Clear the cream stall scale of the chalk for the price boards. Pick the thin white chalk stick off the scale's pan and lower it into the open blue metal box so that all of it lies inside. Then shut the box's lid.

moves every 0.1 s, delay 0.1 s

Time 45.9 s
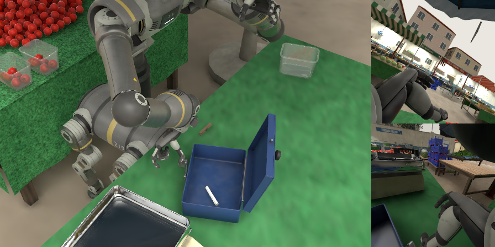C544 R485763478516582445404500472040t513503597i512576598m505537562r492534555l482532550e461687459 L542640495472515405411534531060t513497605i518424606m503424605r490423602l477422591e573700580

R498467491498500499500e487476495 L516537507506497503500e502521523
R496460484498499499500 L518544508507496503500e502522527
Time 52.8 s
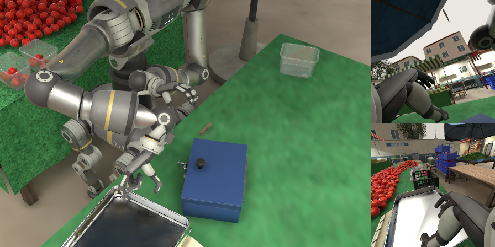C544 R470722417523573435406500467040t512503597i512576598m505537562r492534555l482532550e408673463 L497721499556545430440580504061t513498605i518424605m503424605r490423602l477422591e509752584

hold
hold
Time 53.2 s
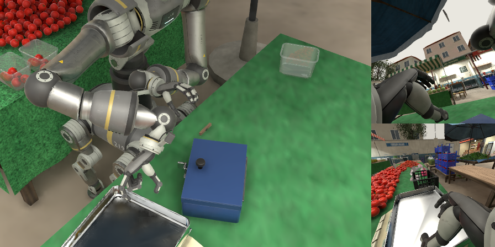C544 R470722417523573435406500467040t512503597i512576598m505537562r492534555l482532550e408673463 L497721499556545430440580504061t513498605i518424605m503424605r490423602l477422591e509752584

hold
hold
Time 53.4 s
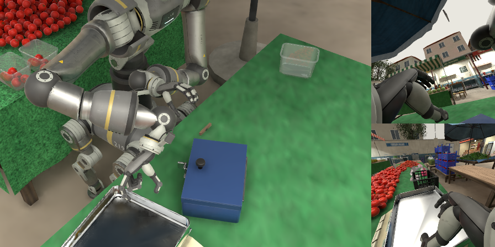C544 R470722417523573435406500467040t512503597i512576598m505537562r492534555l482532550e408673463 L497721499556545430440580504061t513498605i518424605m503424605r490423602l477422591e509752584

hold
hold
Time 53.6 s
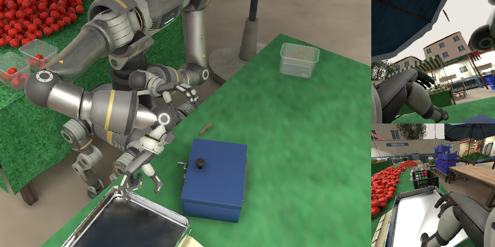C544 R470722417523573435406500467040t512503597i512576598m505537562r492534555l482532550e408673463 L497721499556545430440580504061t513498605i518424605m503424605r490423602l477422591e509752584

done
